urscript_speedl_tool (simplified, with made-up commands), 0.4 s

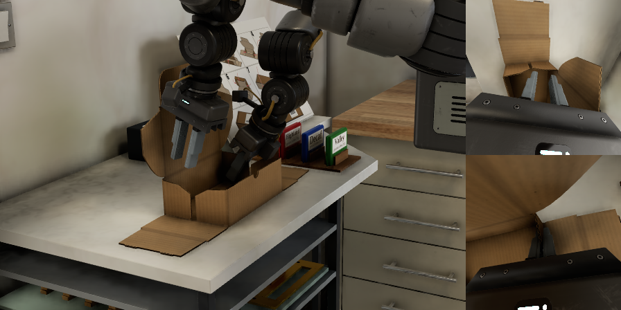R -9 468 1486, -48 83 28, 51 0 86, 2. L -93 371 1282, -24 96 16, -71 -28 65, 24. Camera 1403, -1 28 96, 100 3 0

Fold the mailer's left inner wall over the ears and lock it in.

right: speedl(in_tool([0.000, 0.000, 0.000, 0.00, 0.00, 0.00]), a=5)
right: rq_move(254)
left: speedl(in_tool([0.155, -0.005, -0.022, -0.31, -0.16, 1.22]), a=5)
left: rq_move(255)
